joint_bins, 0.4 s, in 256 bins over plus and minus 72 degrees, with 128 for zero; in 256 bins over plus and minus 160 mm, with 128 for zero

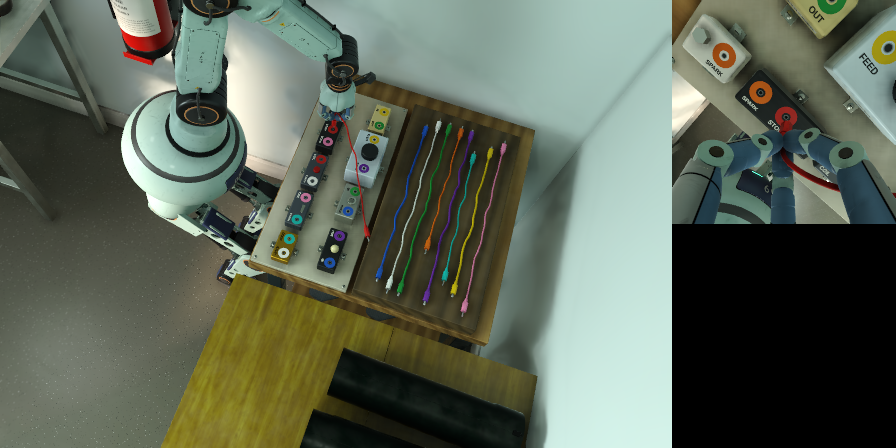R joints -22 -7 134 1 41 96, 261 134 895, -2 9 -100, 25 -96 -9, 1, tips 0 -9 146, 7 3 146, -8 3 146. Torso joints 158. Base. Camera 456 -778 2196, -7 43 -90, 95 31 8

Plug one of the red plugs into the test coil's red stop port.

128 128 128 128 128 128 0 128 128 128 128 128 128 128 128 128 128 128 128 128
